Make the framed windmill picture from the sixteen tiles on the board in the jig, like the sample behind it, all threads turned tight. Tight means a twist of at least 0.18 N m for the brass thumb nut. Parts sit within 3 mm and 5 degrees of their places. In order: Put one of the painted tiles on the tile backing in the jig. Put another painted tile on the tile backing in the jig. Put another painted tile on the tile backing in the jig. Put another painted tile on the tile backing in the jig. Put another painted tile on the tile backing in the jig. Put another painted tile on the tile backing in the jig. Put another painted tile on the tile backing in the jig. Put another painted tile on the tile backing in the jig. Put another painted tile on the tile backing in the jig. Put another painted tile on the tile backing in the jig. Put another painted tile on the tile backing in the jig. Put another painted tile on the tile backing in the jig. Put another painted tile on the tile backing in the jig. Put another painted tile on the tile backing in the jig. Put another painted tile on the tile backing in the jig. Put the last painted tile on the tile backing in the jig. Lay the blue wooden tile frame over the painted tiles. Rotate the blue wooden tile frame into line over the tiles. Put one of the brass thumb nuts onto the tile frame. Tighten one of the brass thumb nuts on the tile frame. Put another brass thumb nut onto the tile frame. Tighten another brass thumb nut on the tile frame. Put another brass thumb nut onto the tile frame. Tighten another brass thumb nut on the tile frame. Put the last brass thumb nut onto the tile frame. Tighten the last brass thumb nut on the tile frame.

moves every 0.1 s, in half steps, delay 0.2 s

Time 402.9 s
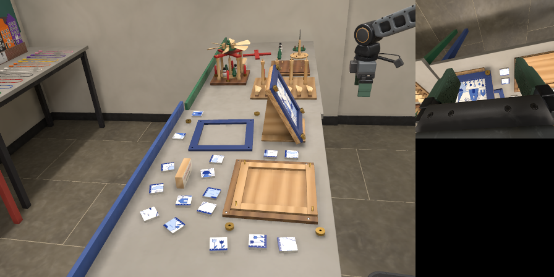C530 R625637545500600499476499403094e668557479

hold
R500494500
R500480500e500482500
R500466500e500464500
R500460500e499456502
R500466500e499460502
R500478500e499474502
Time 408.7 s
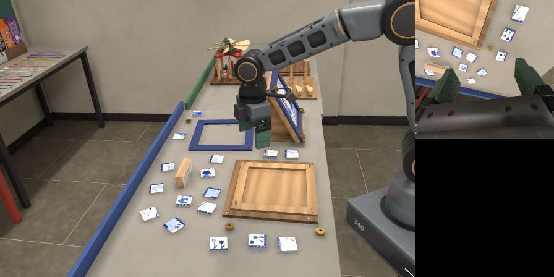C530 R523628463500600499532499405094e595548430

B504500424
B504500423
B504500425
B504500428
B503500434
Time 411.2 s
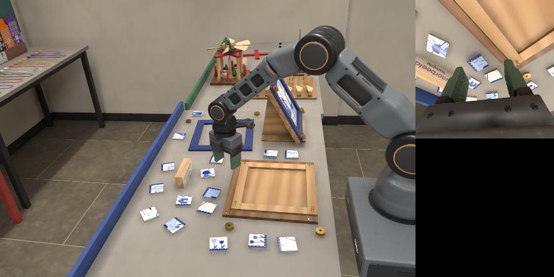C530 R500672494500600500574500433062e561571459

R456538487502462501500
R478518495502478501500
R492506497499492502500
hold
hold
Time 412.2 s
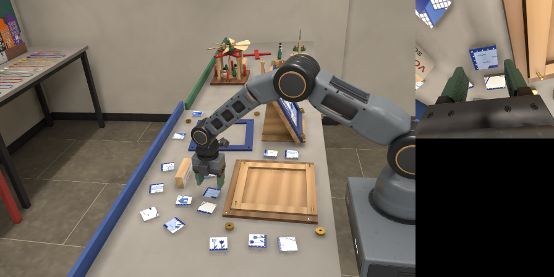C530 R488688491500600500592500462062e549587460

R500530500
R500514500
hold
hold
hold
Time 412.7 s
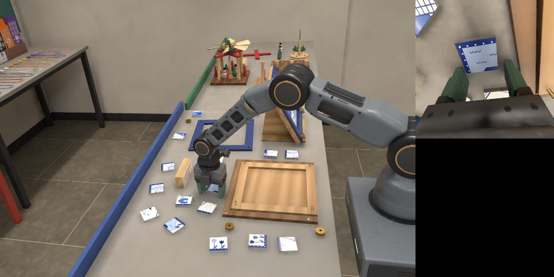C530 R488697491500600500592500462062e547593462

R500480500
R500460500
R500444500
R500440500
R500454500
R500474500
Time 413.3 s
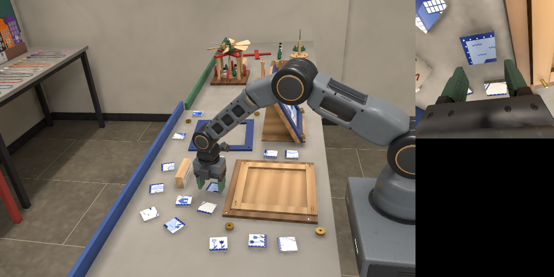C530 R488689491499600500592500461062e549588461

R498490499
hold
R500500500
hold
R501502503
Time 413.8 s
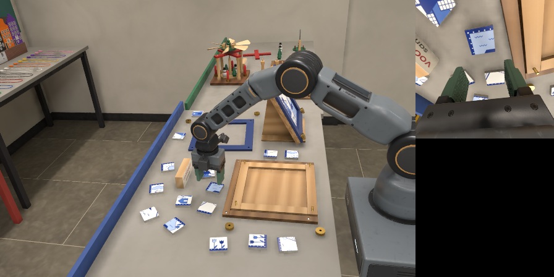C530 R488682491500600500592500462062e550584460

R506506515500502500500
R509512528
R512524534500502500500
R510536527500502500500
R507546517
R504548508500502500500
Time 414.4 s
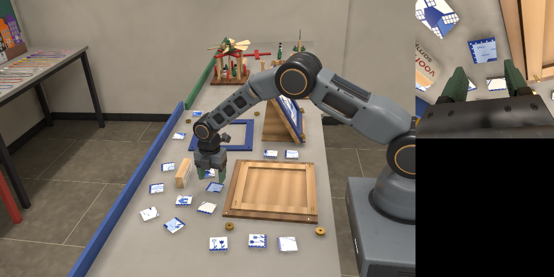C530 R490685496500600500592500460062e550587463

R501540503
R500528500
R500514500
hold
hold
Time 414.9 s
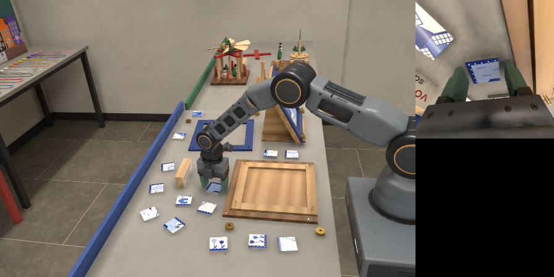C530 R491696499500600500591500459062e548594465

R500500500500500500493
hold
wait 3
R500500500500500500493
hold
R500500500500500500493
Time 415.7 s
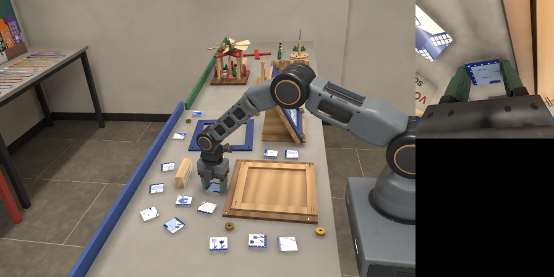C530 R491697499500600500591500459055e548594466

hold
R500500500500500500493
R500494500
R502468501500504500500
R510436501500512500500
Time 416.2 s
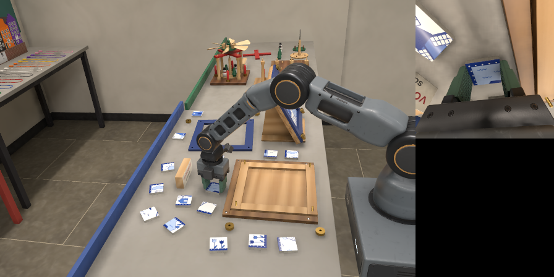C530 R491697499500600500591500459049e548594466

R542414506500526500500
R581416510500542500500
R615440515500554500500
R633470517499560497500
R640492517499564497500
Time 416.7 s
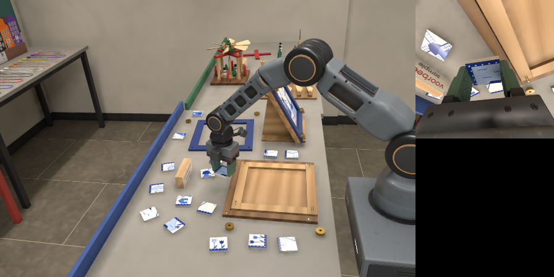C530 R503679500499600500579501439049e557579464

R644498516500568500500
R644502516500568500500
R642506518499568497500
R632514516499564497500
R618520514500560500500
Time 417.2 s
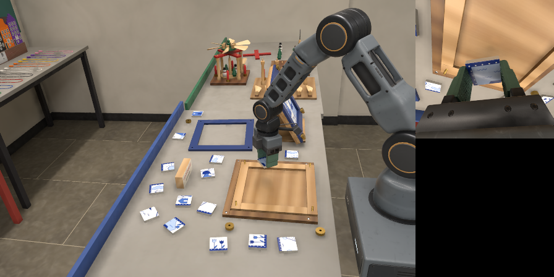C530 R541677505499600500530500404049e576563465

R585524509500554500500
R553526505501546498500
R527520503501526498500
hold
R502500501500502500500
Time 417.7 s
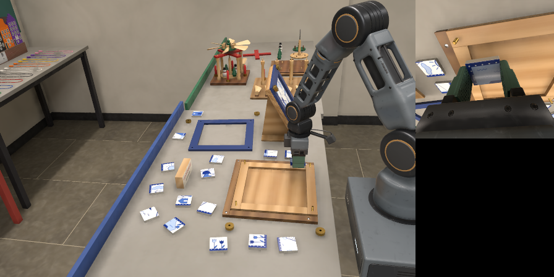C530 R564683507500600500481500402049e587560469

hold
hold
R498518499
R496534499
R494540500
R496534499
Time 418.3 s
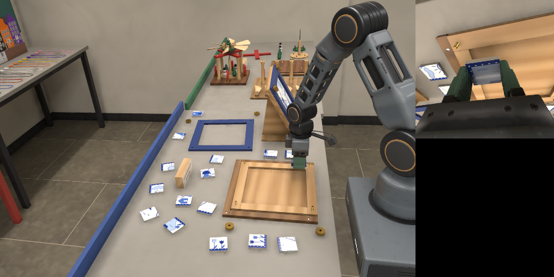C530 R564684507500600500479500402049e586561471

R500528500
R500520500
R501510503
R503502505
R505500504
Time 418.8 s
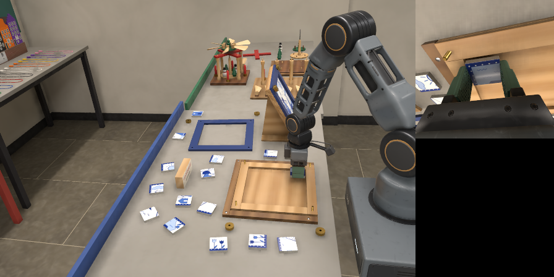C530 R564693507500600500479500402049e583567476

R508502501
hold
hold
hold
R500500500500502500513
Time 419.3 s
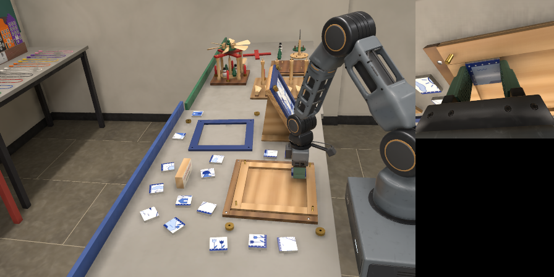C530 R565694508500600500480500402049e583567477

hold
hold
hold
hold
hold
hold
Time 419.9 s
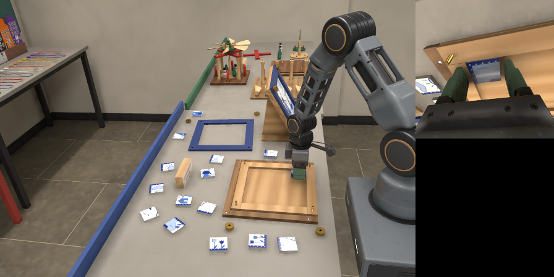C530 R565694508500600500479500402062e583567477

hold
R500472500500504500500
R498444506500514500500
R487428527500538500500
R473430554498562499500
R461452580498580499500
R454476594500590500500
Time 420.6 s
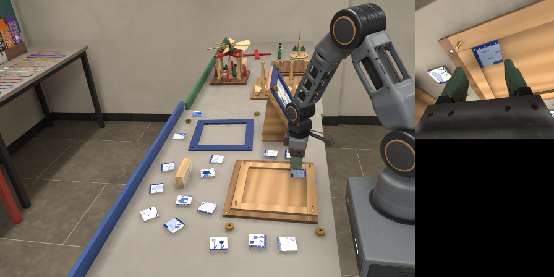C530 R563682512500600500460500408062e586562472

R451498597500594500500
R451508596500596500500
R460516583502594501500
R467520567502590501500
R476522547502580501500
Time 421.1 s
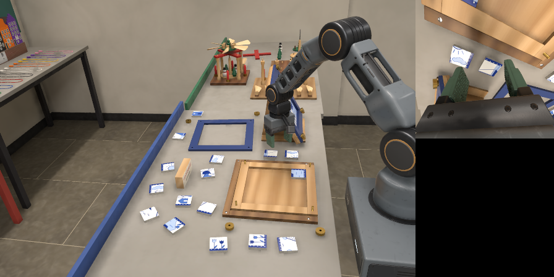C530 R550678536500600499405500469062e582571480

R484522528502566501500
R494514513502540501500
hold
hold
hold
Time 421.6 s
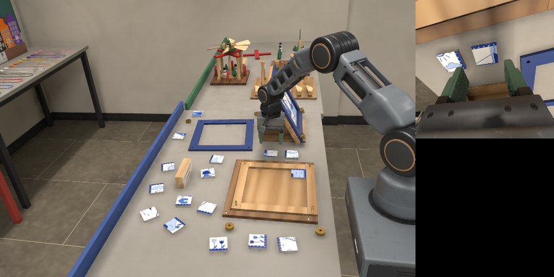C530 R546683546500600500403500526062e579581487

R498516499
R496534499
R497550497500498500500
R499556497
R498548499
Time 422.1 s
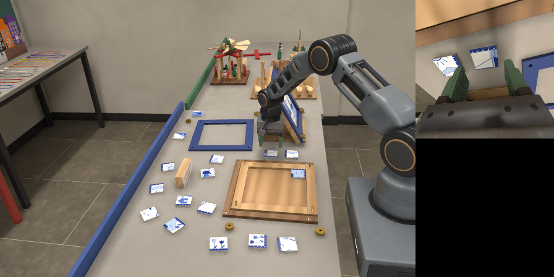C530 R545687546500600500403500525062e578583488

R500532500
R500516500
hold
hold
hold
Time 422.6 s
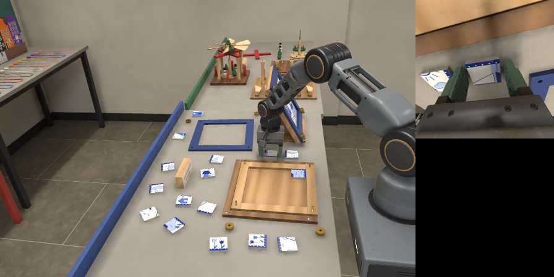C530 R545697545500600500403500525062e576590491

R500500500500500500493
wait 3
R501498498500500500493
hold
R500500500500500500493
hold
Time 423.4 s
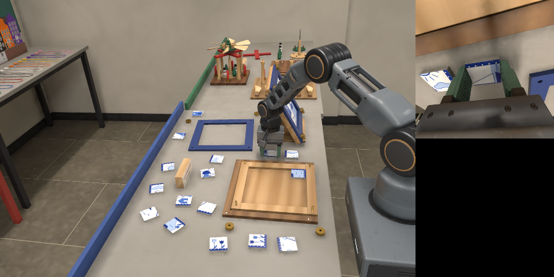C530 R545697545500600500403500525050e576590491

R500500500500500500493
hold
R500486500500498500500
R500464500500492500500
R500450500500478500500
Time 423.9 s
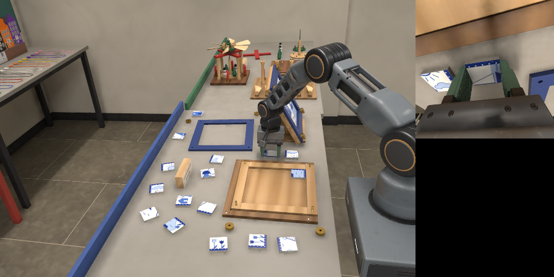C530 R545696545500600500403500525049e576590491

R499448496500456500500
R502450488498438499500
R504452480500428500500
R506458470500422500500
R507468460498416499500
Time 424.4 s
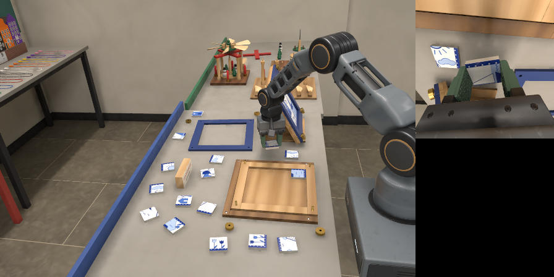C530 R546684543500600500401500487049e578582487

R509478454499412497500
R510486451500408500500
R509492448500404500500
R509498446500402500500
R509502448501402498500
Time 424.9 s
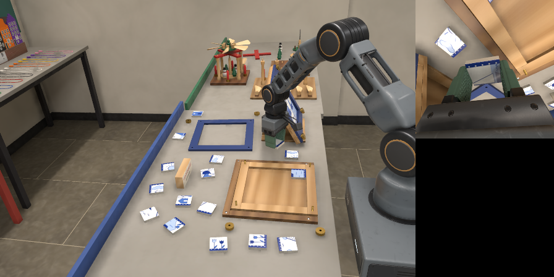C530 R548677532500600500441500419049e581571479

R510504451499400497500
R509508453498400499500
R508510458500404500500
R508512465500408500500
R506512470500410500500
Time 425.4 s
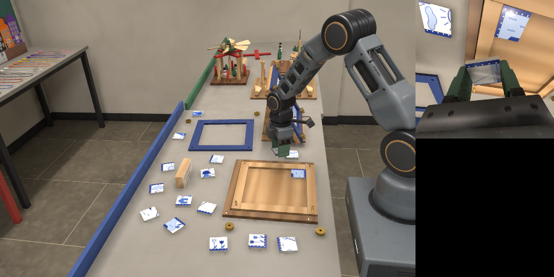C530 R551678518500600500529500404049e582565473

R504514476500414500500
R503514480500422500500
R503512484501428498500
R503508491501434498500
R502506494500452500500
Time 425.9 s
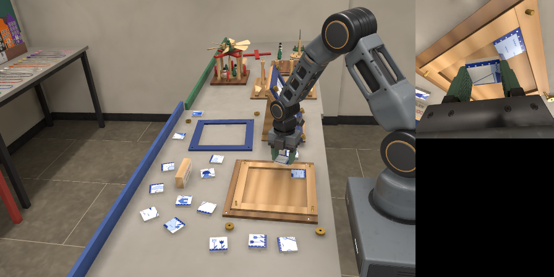C530 R552682511500600500588500453049e581564471

hold
R500500500500496500500
hold
hold
R499518497
R497534497
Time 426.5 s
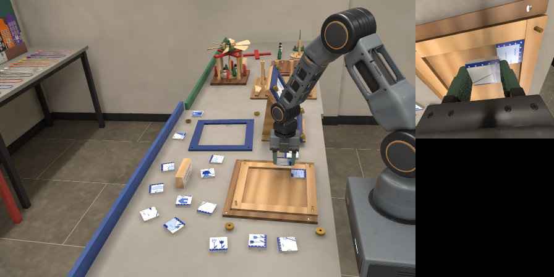C530 R552683510500600500598500479049e581564471

R495540496
R496536499
R500528500
R500520500
R503510499
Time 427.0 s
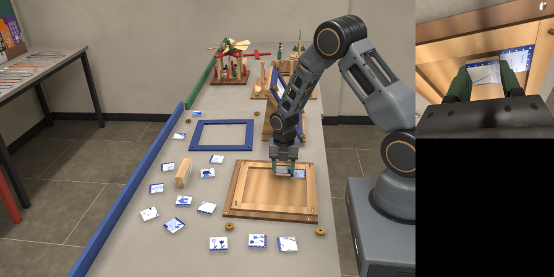C530 R551691510500600500598500479049e578569474

R504502499500498500500
R505500504
R504500508
hold
hold
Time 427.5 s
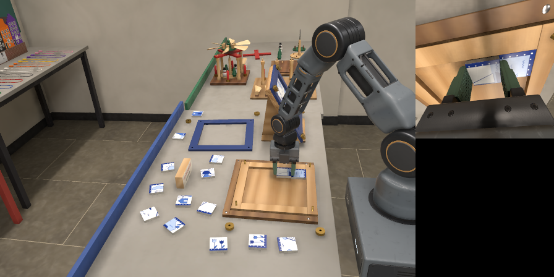C530 R552694510500600500598500480049e577570476

hold
R502500501500500500513
hold
hold
hold
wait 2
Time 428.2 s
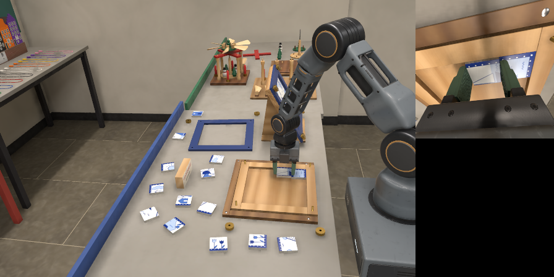C530 R552694511500600500598500480054e577570476

hold
hold
R498472499500502500500
R493444496
R467428478500506500500
R433430461500512500500
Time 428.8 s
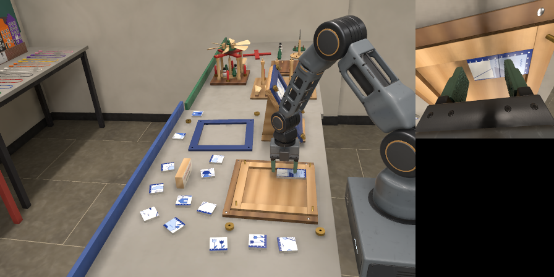C530 R552690511500600500598500479062e578569475

R406450446500516500500
R394476437498516499500
R389494435498518499500
R387500435500520500500
R387502433499520502500
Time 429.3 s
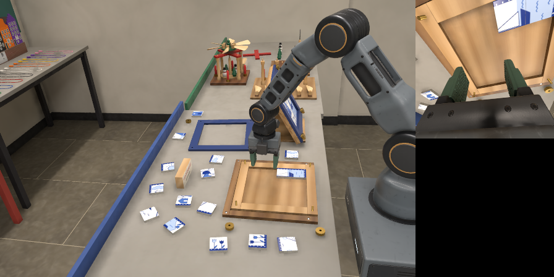C530 R531676498500600500594500467062e574562463

R386502432499520502500
R387502435499522502500
R387502433499522502500
R387502433499520502500
R387502435500520500500
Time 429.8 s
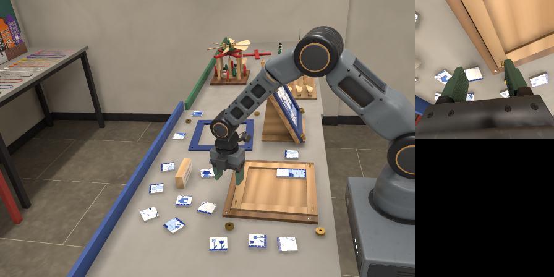C530 R501677480500600500586500449062e560570454

R387504435500520500500
R389508435499520502500
R398516441499518502500
R413522450499518502500
R440526465499516502500
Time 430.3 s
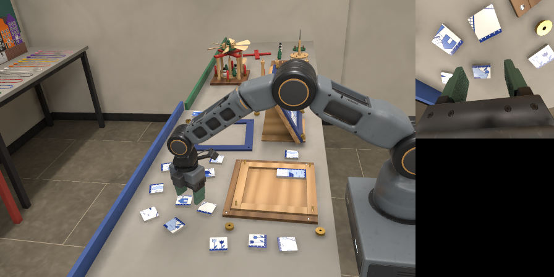C530 R471677463500600500575500434062e545585446

R463524479499512502500
R482516492
hold
hold
hold
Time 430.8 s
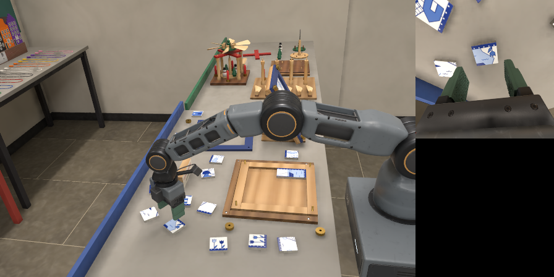C530 R459682456500600500568500427062e537602442

R502516501500502500500
R503534499
R503552499
R501558498
R500548500
